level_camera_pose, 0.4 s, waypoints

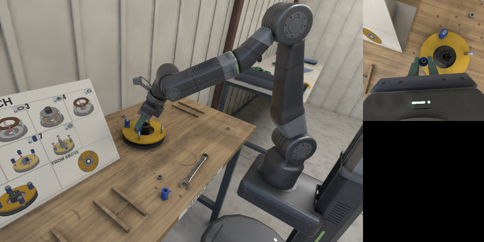R -103 426 690, -41 91 9, 21 0 98, 21. Base. Camera 536, 7 49 87, 99 -13 0
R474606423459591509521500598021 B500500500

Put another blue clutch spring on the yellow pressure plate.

R474607423459591509521500598000
